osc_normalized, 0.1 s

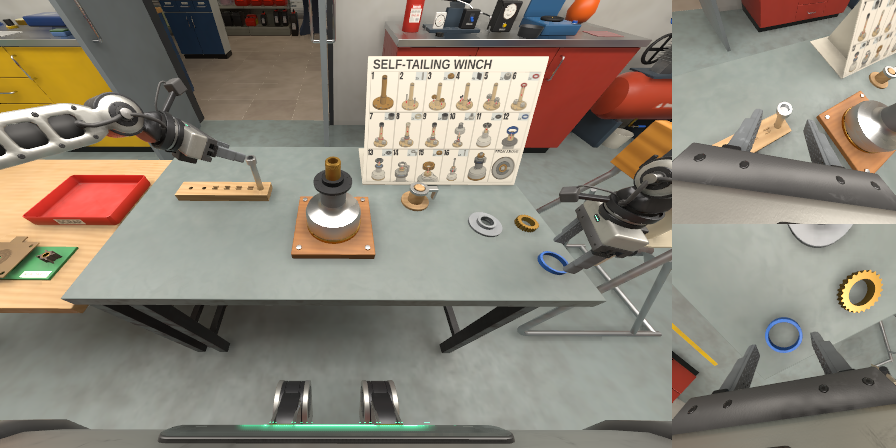R 388 -513 48, 0 0 -100, 94 -34 0, 72. L 599 254 166, 57 -48 -67, -65 -76 0, 58. Base. Head 0 50. Camera 117 0 470, 64 0 -77, 0 -100 0

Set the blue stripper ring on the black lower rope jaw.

[0.000, 0.001, -0.050, 0.000, 0.000, 0.000, -0.31, 0.000, 0.000, 0.000, 0.000, 0.000, 0.000, -0.06, 0.000, 0.000, 0.000, 0.000, 0.000]
